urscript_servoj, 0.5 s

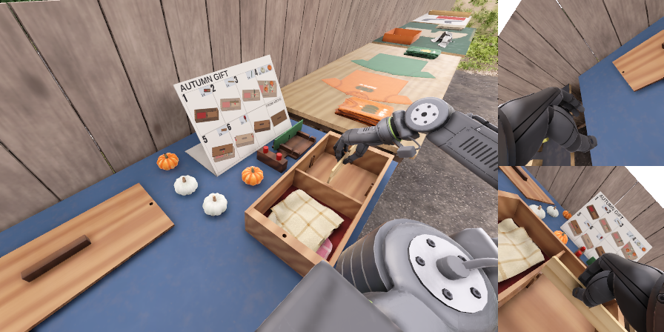R joints 100 132 -91 116 110 -62 -35, 268 -524 118, 11 2 -99, 96 26 11, 0, tips 12 34 103, 15 47 105, 4 47 105, -10 45 102, -23 45 92. L joints 87 127 -65 138 86 -73 38, 281 457 192, 0 0 -100, -92 -40 0, 44, tips 13 -11 105, 17 -67 105, 3 -68 105, -11 -68 102, -24 -70 92. Torso joints 611. Base. Head -40 43. Camera 113 -54 487, 56 -47 -68, -64 -76 0
servoj([1.7414, 2.2977, -1.5850, 2.0250, 1.9275, -1.0780, -0.6191]) # right
rq_move(255) # right
set_thumb([0.012, 0.034, 0.103]) # right
set_index([0.015, 0.047, 0.105]) # right
set_middle([0.004, 0.047, 0.105]) # right
set_ring([-0.010, 0.045, 0.102]) # right
set_little([-0.023, 0.045, 0.092]) # right
servoj([1.5136, 2.2161, -1.1333, 2.4127, 1.5022, -1.2825, 0.6593]) # left
rq_move(115) # left
set_thumb([0.013, -0.011, 0.105]) # left
set_index([0.017, -0.067, 0.105]) # left
set_middle([0.003, -0.068, 0.105]) # left
set_ring([-0.011, -0.068, 0.102]) # left
set_little([-0.024, -0.070, 0.092]) # left
set_torso([0.611])
set_base([0.000, 0.000, 0.0000])
set_head([-0.7009, 0.7489])

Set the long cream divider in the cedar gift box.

servoj([1.7441, 2.3035, -1.6243, 2.0264, 1.9170, -1.0483, -0.6372]) # right
set_thumb([0.014, 0.050, 0.096]) # right
set_index([0.017, 0.035, 0.100]) # right
set_middle([0.004, 0.045, 0.104]) # right
set_ring([-0.010, 0.043, 0.101]) # right
set_little([-0.023, 0.046, 0.092]) # right
rq_move(114) # left
